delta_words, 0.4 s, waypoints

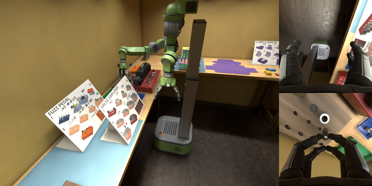R -198 610 1352, -12 99 -6, 33 -2 -94, 15, tips 18 -16 146, 18 15 147, -18 7 143, -18 -6 143. L 156 519 798, 0 100 0, -98 0 18, 126, tips 18 74 147, 18 -74 147, -18 -74 147, -18 74 147. Base. Camera 722, -2 51 86, 100 4 0

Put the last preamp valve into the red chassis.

R right 80 up 73 near 36 cw 30 tipright 2 close 14t500509496i500487495m500496498r500504498 L right 1 tipaway 0 B500500500
